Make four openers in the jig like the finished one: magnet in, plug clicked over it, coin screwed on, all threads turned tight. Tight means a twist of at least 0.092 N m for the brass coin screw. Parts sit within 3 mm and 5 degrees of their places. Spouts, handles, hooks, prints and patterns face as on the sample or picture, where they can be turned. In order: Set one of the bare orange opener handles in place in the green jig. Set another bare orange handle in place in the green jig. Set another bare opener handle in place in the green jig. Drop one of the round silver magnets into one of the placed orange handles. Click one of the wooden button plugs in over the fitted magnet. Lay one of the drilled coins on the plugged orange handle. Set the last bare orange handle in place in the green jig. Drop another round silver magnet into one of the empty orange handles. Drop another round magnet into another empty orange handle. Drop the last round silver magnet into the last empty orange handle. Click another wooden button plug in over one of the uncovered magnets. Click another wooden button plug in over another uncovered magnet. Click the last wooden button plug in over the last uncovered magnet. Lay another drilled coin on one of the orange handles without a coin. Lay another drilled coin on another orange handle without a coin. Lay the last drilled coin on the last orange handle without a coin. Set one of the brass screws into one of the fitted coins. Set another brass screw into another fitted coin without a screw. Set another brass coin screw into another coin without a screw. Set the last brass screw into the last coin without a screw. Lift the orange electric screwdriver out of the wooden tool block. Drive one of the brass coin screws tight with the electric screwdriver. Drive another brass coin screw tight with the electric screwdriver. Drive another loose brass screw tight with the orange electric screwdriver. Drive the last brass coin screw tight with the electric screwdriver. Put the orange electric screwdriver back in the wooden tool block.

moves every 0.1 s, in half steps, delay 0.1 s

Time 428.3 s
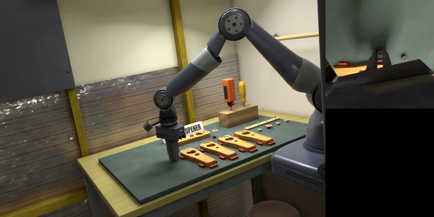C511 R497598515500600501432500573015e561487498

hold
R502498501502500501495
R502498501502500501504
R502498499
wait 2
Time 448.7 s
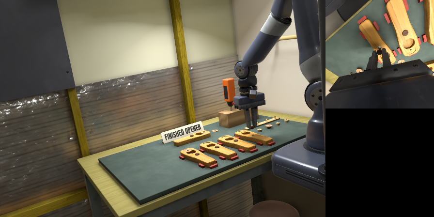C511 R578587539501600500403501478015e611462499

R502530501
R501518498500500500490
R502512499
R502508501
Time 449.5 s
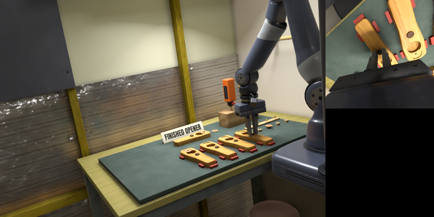C511 R579594539501600500403501478015e607464505

hold
hold
R500504500
R500500500500500500510
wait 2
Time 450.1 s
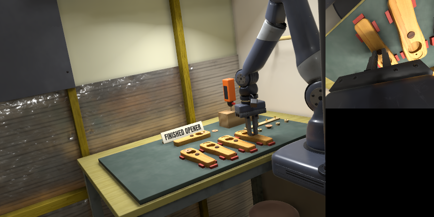C511 R578594539501600500403501478019e606464505

hold
hold
hold
R509486506
R519476520499500502519
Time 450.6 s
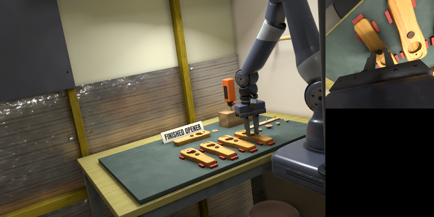C511 R579594540501600500403501478025e606464505

R538480543
R555492563
R568496577
R573498582
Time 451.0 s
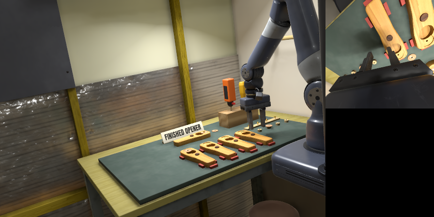C511 R588591550500600500403500478044e611464506

R570500579
R562500571
R545500549
R526500528
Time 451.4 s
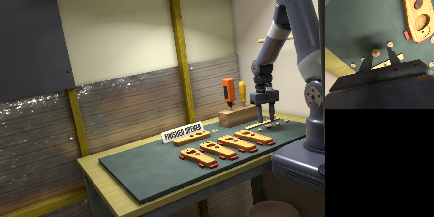C511 R602590566500600499402500478044e615466515

R511500511
hold
R500500500
hold
hold
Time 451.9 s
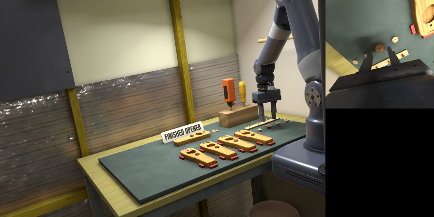C511 R605591568500600500403500478044e616467517

hold
R501500498
R499500498
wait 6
R502508501
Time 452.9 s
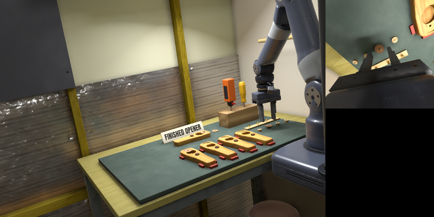C511 R604591568500600500403500478044e616467517

R502516501
R502522501
R502526501502500501500
R500520500
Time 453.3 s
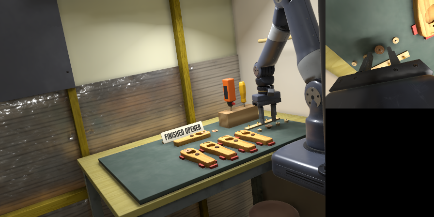C511 R604594568500600499403500478044e616468520

R501512498
hold
R502502499
R500502500
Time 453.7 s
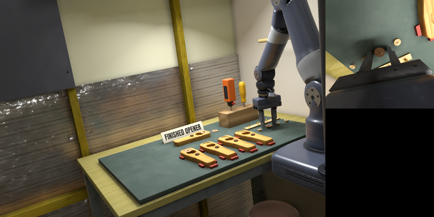C511 R604597568500600500403500478044e615469522

hold
hold
hold
R502498499500502500460
R502500499500502500460
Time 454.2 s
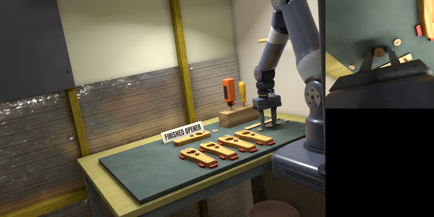C511 R604597568500600500403500478044e615469522

R501500498500500500460
R500500500500500500467
hold
hold
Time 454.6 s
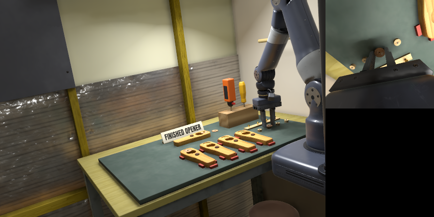C511 R604598568500600500402500478030e615469522

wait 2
R501488498
R497476497500502500500
R482464491500510500500
R465458484500522500500
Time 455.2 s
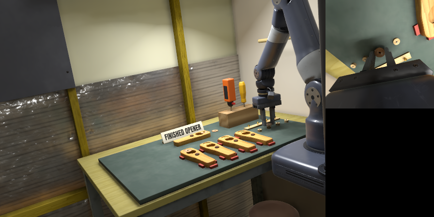C511 R604595568500600500402500479029e615468520

R441468472500536500500
R423486464500546500500
R415496460500550500500
R415500460499552502500
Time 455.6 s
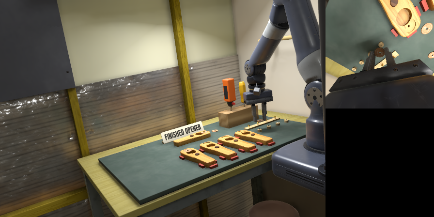C511 R592589563501600501400501504029e612466513

R419500461499550502500
R430500469499544502500
R452500477499530502500
R476500487500516500500
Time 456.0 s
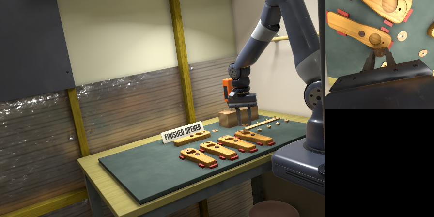C511 R574589555501600501408501540029e605466510

R493498496
R498500499499502502500
hold
hold
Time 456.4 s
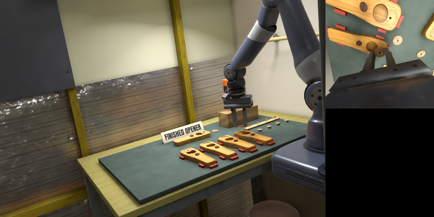C511 R571589554501600501411500546029e604466510

hold
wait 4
R502504501
R502510501
R502518499501500498500
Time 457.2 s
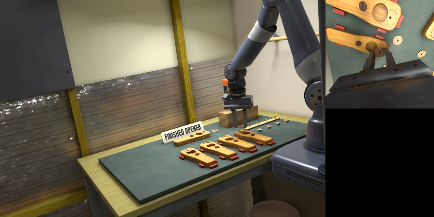C511 R571590554500600501411500546029e603466510

R502524499502498499500
R502520501
R502510501500500500500
R502506499
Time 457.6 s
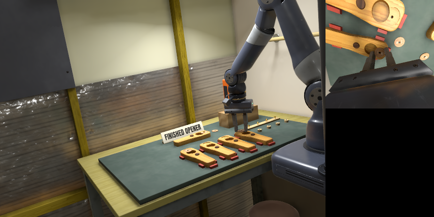C511 R571594554501600502411500546029e601468513

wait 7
R502500501500500500510
R502500501500500500507
hold
hold
hold
hold
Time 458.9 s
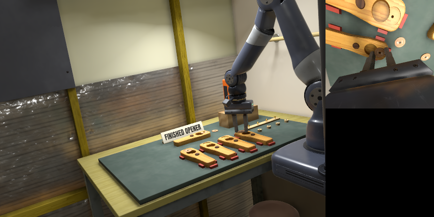C511 R571595554501600501411500546029e601468513

hold
hold
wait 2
R500490500500504500500
R495480503500512500508
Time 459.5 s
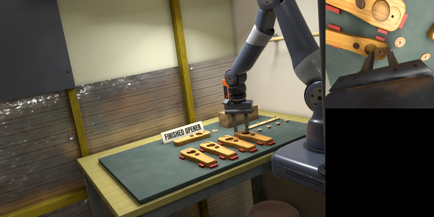C511 R571594554501600501411500546036e601468513

R484480506500528500500
R474486512500544500500
R469494514500554500500
R467498514499558502500
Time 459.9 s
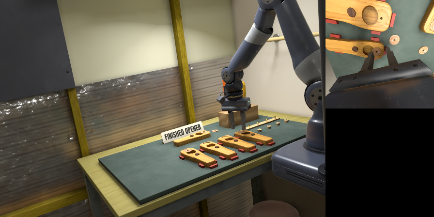C511 R568591556501600501423500563036e601468512

R465498515499560502500
R467498516500558500500
R472502513500552500500
R479504509499542502500
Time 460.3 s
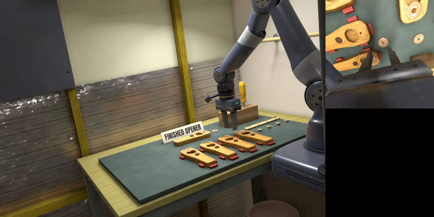C511 R560591559501600501458500591044e596470515

R486510507499526502500
R495514503500510500500
R500510500
hold
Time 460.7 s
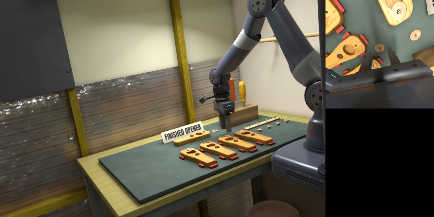C511 R556593561501600500477500597044e593473518

hold
hold
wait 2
R502506501502502501500
R502514501
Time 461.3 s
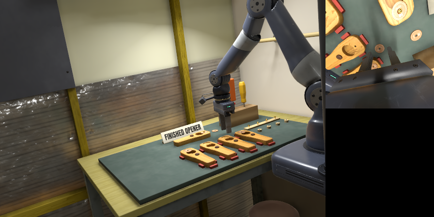C511 R556593561501600500478500597044e593473518

R501522498
R502526499499500502500
R502520501
R502510501
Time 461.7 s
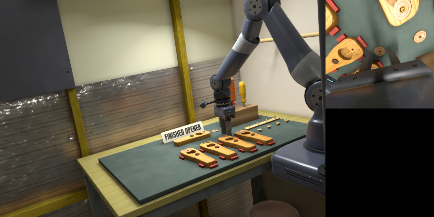C511 R556599561500600501478499598044e591474520

R501504498
R502504499
hold
hold
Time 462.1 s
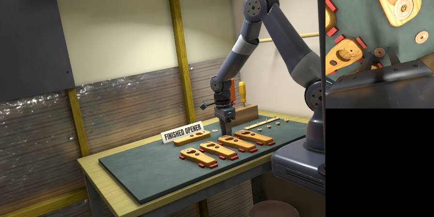C511 R556600561500600501478499598044e591475521

R502500499500500500460
R502500499500500500460
R502500501500500500460
hold
hold
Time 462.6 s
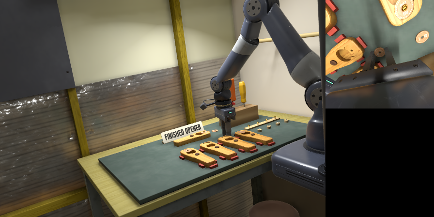C511 R556600561500600500478500598029e591475521

hold
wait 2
R502488501
R502472501500498500500
R501452496500490500500
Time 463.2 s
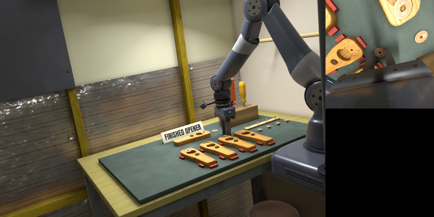C511 R556598561500600500478500598029e591475521

R500442494500480500500
R499458489500462500500
R499482487500446500500
R497494487500436500500
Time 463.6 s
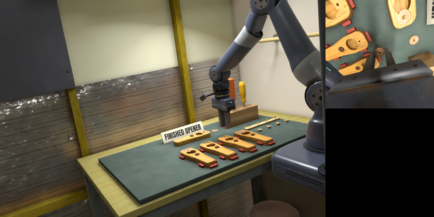C511 R556589559500600501457500591029e595471515

R498498485500434500500
R498500483500434500500
R498500485499434502500
R496498484499434502500
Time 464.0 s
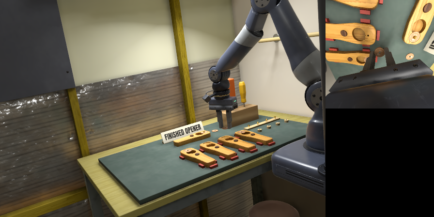C511 R555589556500600501419500558029e596470513

R498498485500436500500
R498500485500434500500
R498500485500434500500
R498500485500432500500
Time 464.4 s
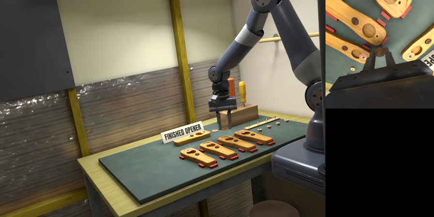C511 R554589553500600500401500513029e596469512

R498498485498434499500
R498498485498434499500
R498498485500434500500
R498500485500432500500
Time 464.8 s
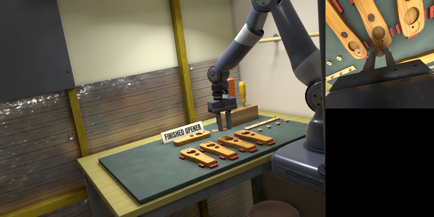C511 R553588549500600500407500462029e595469510

R498500485499434502500
R498498485499436502500
R498498485500434500500
R498498485500436500500
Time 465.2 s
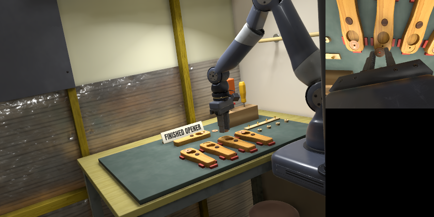C511 R552588546500600500437500422029e595468509

R499500487500442500500
R500500492500460500500
R501500496500478500500
R501498498
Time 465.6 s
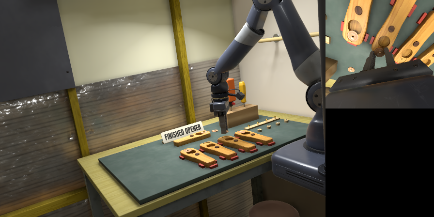C511 R552589544501600500469500405029e595468507

R501498498500498500500
hold
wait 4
R502504501
R502512501499500502500
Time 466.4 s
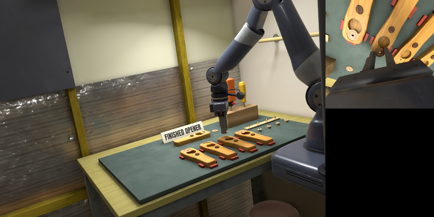C511 R551588544501600500471500404029e595468507

R502520501
R502524501
R502520499501498502500
R502512499
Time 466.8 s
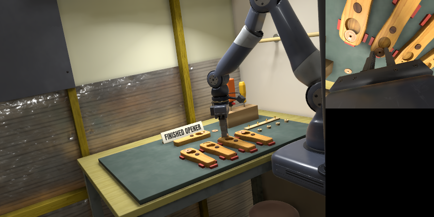C511 R551593544500600499472499404029e593470509

R502504501500500500500
R500502500
hold
hold
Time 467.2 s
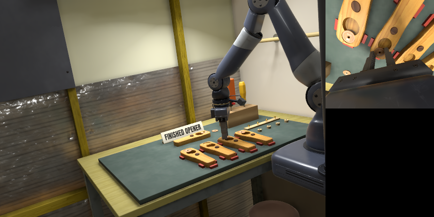C511 R552594544500600500472500404029e592470510

hold
R502500501500500500510
R502500501500500500508
hold
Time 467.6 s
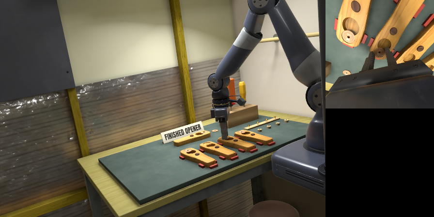C511 R551594544500600500472500404038e592470510

hold
hold
hold
R502488509
R500478523499500502507
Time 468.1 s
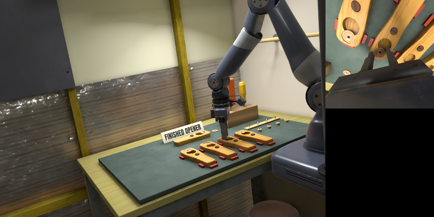C511 R551594544500600500472500404037e592470510

R497480549
R494488575500502500500
R491494593
R491498601
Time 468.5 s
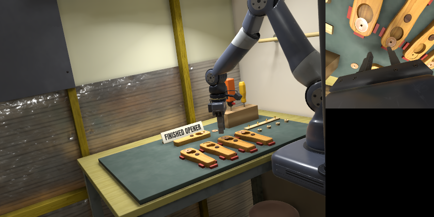C511 R550591557499600500471499404044e593471514

R493500602
R492500599502502499500
R493500587
R495502573
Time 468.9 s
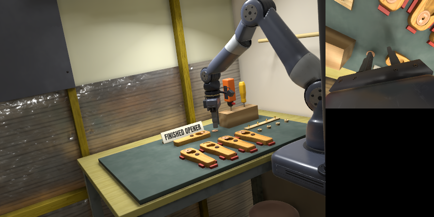C511 R549591579500600500470500404044e590479526

R498508545
R499514518
R501510502
hold
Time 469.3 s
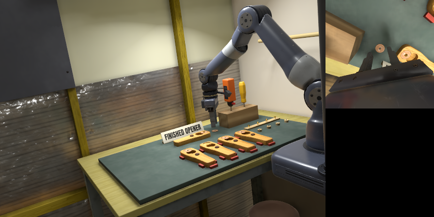C511 R548593588500600500470500404044e588484533

hold
hold
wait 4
R500506500
R500514500
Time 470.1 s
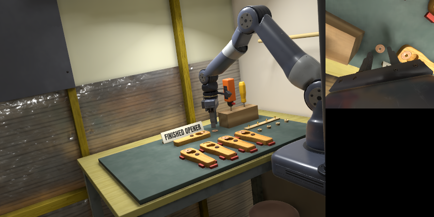C511 R548593588500600500470500405044e588484533

R501522498
R501524496
R501518498
R502510499
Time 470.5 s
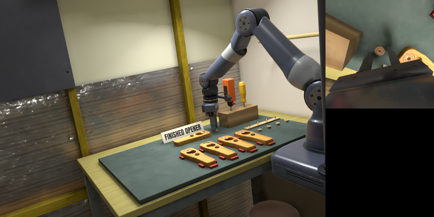C511 R548598587500600500470500404044e586486534

R502504499
R502502499
hold
R502500501
hold
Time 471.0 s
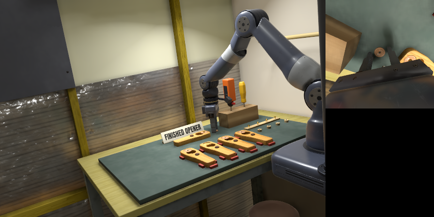C511 R548600587500600500470500404044e586487535

hold
R502500501500500500460
R502500499500500500460
R501500498500500500461
hold
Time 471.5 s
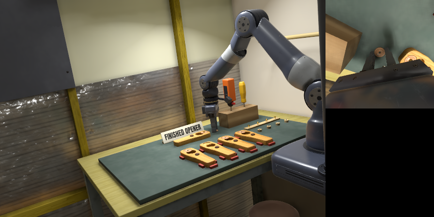C511 R548600588501600500470501405029e586487535

hold
R502500499
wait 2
R502490499
R501476496
R499454489
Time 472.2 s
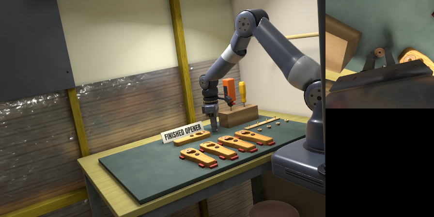C511 R548598587501600500470501405029e586487535

R496444476
R489456449
R481476426
R476490413
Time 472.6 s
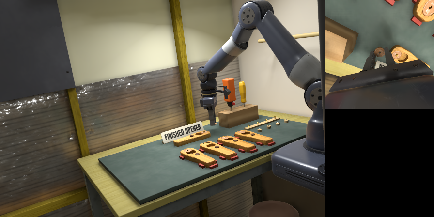C511 R546589580501600501470501405029e588481528

R474496404499500502500
R475498402
R474498404
R474500406
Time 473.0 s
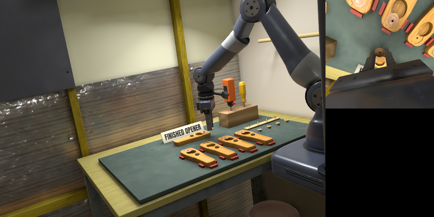C511 R539588559500600501470501405029e587475517

R476500406
R477498411
R482498422499500502500
R487498447
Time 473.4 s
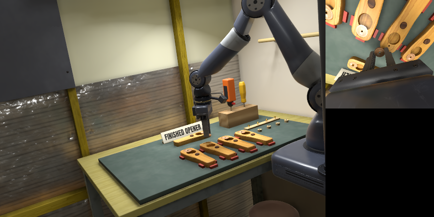C511 R533588539500600501470501405029e585472507

R493498471
hold
R502500499
hold
hold
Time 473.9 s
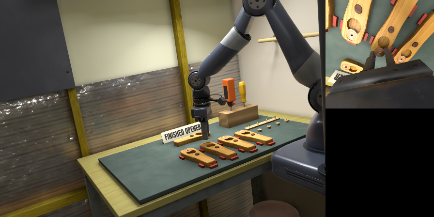C511 R531589534499600501470501405029e585471504

R502498501
hold
hold
R501496502
hold
R502498501
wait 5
R502504501
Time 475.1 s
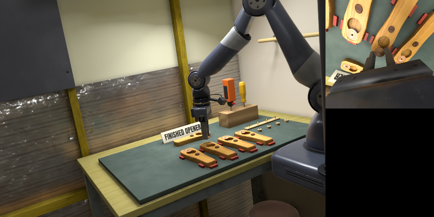C511 R531588534499600501470501405029e585471504

R502512501
R502522501
R502526501
R500520500
